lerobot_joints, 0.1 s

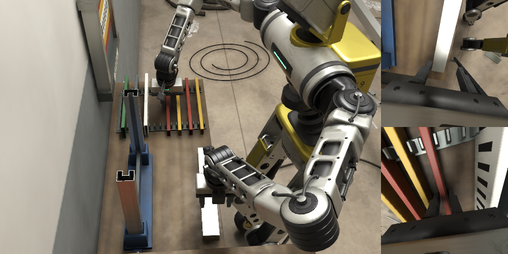R joints 82 67 -123 108 -111 57 -29, 339 -355 763, -2 -9 -100, 98 -20 0, 23. L joints 94 50 -120 126 78 -61 154, 321 161 857, -3 -12 -99, -97 23 0, 61. Torso joints 425. Base. Camera 548 744 1790, -18 -67 -72, -97 26 0
{"right_j1.pos": 82.2, "right_j2.pos": 67.4, "right_j3.pos": -123.4, "right_j4.pos": 107.9, "right_j5.pos": -111.2, "right_j6.pos": 57.3, "right_j7.pos": -29.1, "right_grip.pos": 21, "left_j1.pos": 93.7, "left_j2.pos": 50.1, "left_j3.pos": -119.9, "left_j4.pos": 126.1, "left_j5.pos": 78.4, "left_j6.pos": -60.7, "left_j7.pos": 153.5, "left_grip.pos": 55, "t1.pos": 424.7, "forward.pos": 0.0, "left.pos": 0.0, "turn_left.pos": 0.0}

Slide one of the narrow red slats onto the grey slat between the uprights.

{"right_j1.pos": 81.8, "right_j2.pos": 67.2, "right_j3.pos": -123.4, "right_j4.pos": 107.5, "right_j5.pos": -111.5, "right_j6.pos": 57.0, "right_j7.pos": -28.9, "right_grip.pos": 21, "left_j1.pos": 93.7, "left_j2.pos": 50.1, "left_j3.pos": -120.0, "left_j4.pos": 126.1, "left_j5.pos": 78.4, "left_j6.pos": -60.6, "left_j7.pos": 153.6, "left_grip.pos": 55, "t1.pos": 424.7, "forward.pos": 0.0, "left.pos": 0.0, "turn_left.pos": 0.0}
